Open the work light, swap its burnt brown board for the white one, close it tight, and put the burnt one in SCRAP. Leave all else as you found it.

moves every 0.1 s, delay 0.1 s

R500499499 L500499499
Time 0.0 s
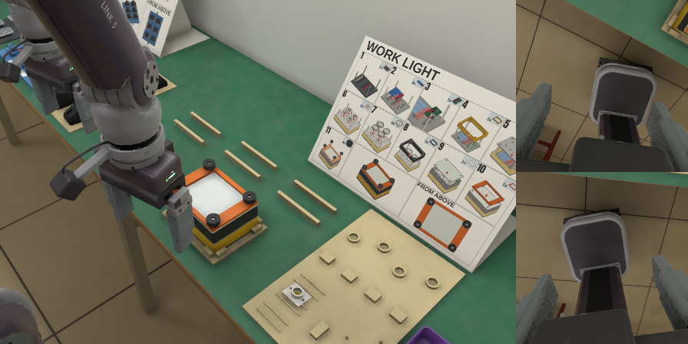C542 R466625357500600499584499446094e457508322 L417629423500600499584500446094e395519383

B503502497
B512507490
B523514481
B535520472
B544525465
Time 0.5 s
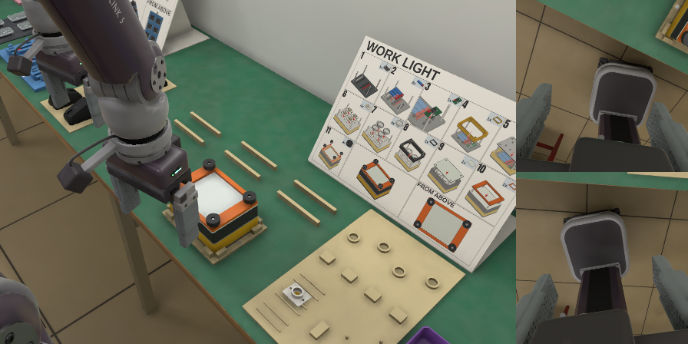C542 R468624360500600500582500443094e458508326 L422628428500600500582500443094e398519389

B551528459
B555530456
B556531455
B554530456
B550527460
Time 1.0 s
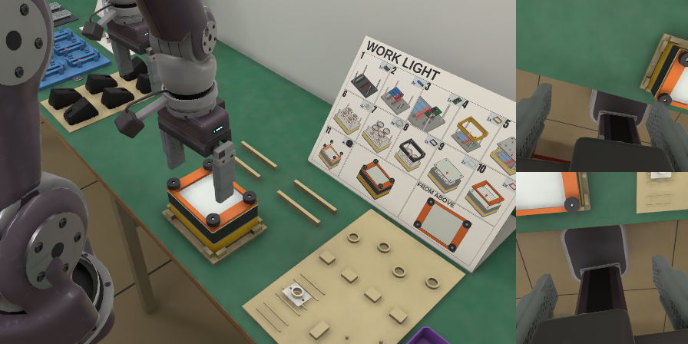C542 R481625382500600499572499431094e464508347 L446629456500600499572500431094e414519418

B542523466
B532518474
B521512483
hold
hold
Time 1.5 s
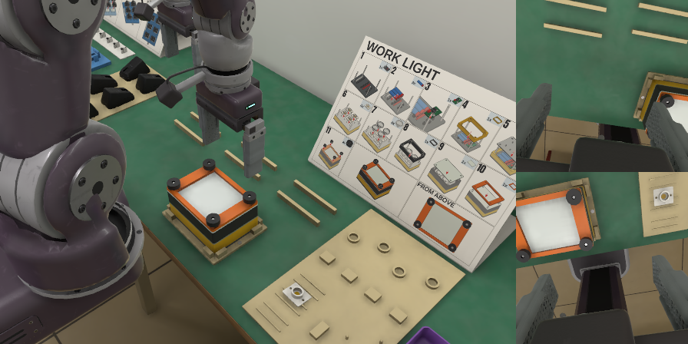C542 R491625394500600499565499424094e471507362 L463629471499600499565500424094e430518438

hold
R503500507500500500460 L496499491500500500460 B500500500
R509503520500500500460 L492502484500500500460
R513505531501500500460 L487503475500500500460
R513504534501500500480 L483502467500500500476
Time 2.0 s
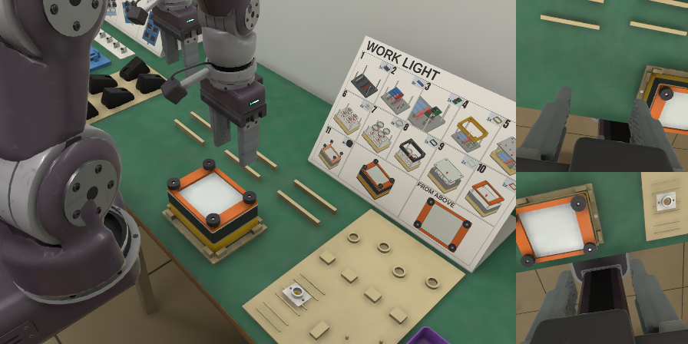C542 R493625398500600499565499424041e473509365 L460629466500600500565500424054e429518437

R510503528 L480501461
R507501519 L480500461
R503500510 L484500469500500500500
R501500503 L489500478
L494500488500500500500
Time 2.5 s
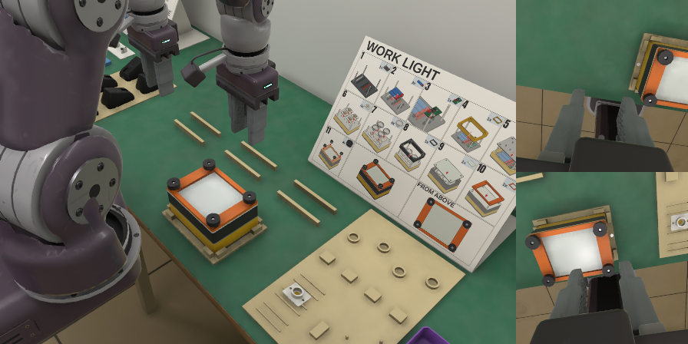C542 R497627410500600499565500424034e476514373 L452630449500600501565500424034e425512428

hold
hold
hold
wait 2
R499499498
R499498498 L499499499
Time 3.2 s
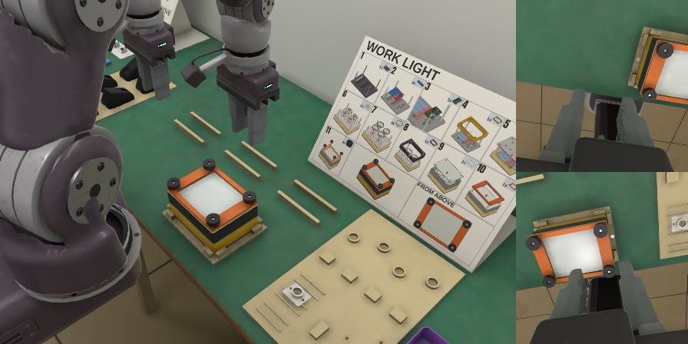C542 R497627410500600500565500424034e476514373 L451630447500600501565500424034e425511426

hold
hold
hold
R499501499 L500500499
R499507499e500507500 L500506499e500507500
R499514499e500515499 L499514499e500515500
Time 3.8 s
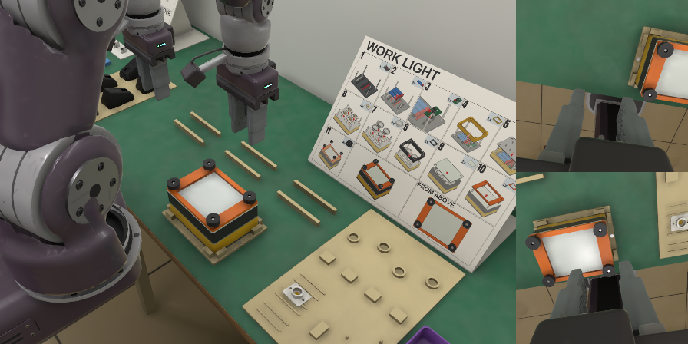C542 R497627409500600500565500424034e476514373 L451630447500600501565500424034e425511426

R500520499e500521500 L499521499e500521501
R500525499e501523502 L500525499e503524502
R500526499e501524502 L500525499e503524502
R499523499e500523501 L500523499e501523501
R499520500e500521499 L499520499e499522500
